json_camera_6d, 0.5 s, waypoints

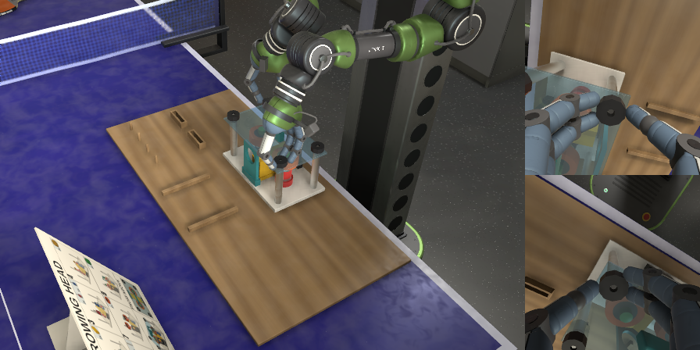R 14 -181 1345, -2 75 66, 93 26 -27, 24, tips 0 -22 145, 12 19 146, -12 20 147. L 37 -34 1180, -2 75 66, -72 45 -53, 25, tips 0 22 145, 12 -21 146, -12 -20 147. Base. Camera 901, 2 -75 -66
{"right": {"position": [0.014, -0.181, 1.345], "rotation": [0.376, -0.603, 0.704, 0.926, 0.264, -0.269], "gripper": 0.024, "thumb": [0.000, -0.022, 0.145], "index": [0.012, 0.019, 0.146], "middle": [-0.012, 0.020, 0.147]}, "left": {"position": [0.037, -0.034, 1.180], "rotation": [0.690, 0.489, -0.534, -0.724, 0.447, -0.526], "gripper": 0.025, "thumb": [0.000, 0.022, 0.145], "index": [0.012, -0.021, 0.146], "middle": [-0.012, -0.020, 0.147]}, "base": [0.000, 0.000, 0.000]}

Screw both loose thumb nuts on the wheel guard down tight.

{"right": {"position": [0.013, -0.181, 1.345], "rotation": [0.397, -0.602, 0.693, 0.918, 0.277, -0.284], "gripper": 0.033, "thumb": [0.000, -0.025, 0.145], "index": [0.012, 0.024, 0.146], "middle": [-0.012, 0.024, 0.147]}, "left": {"position": [0.037, -0.034, 1.179], "rotation": [0.670, 0.502, -0.547, -0.742, 0.427, -0.516], "gripper": 0.033, "thumb": [0.000, 0.026, 0.145], "index": [0.012, -0.024, 0.146], "middle": [-0.012, -0.024, 0.147]}, "base": [0.000, 0.000, 0.000]}
